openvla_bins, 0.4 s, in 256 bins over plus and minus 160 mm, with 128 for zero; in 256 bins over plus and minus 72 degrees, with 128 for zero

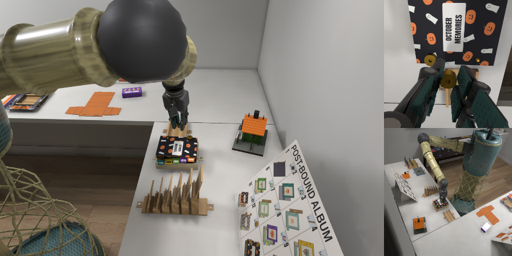R -48 -22 984, 7 67 74, -94 -21 28, 20. Base. Camera 1603, -1 -78 -63

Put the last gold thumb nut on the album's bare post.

95 143 155 128 119 121 25 128 128 128
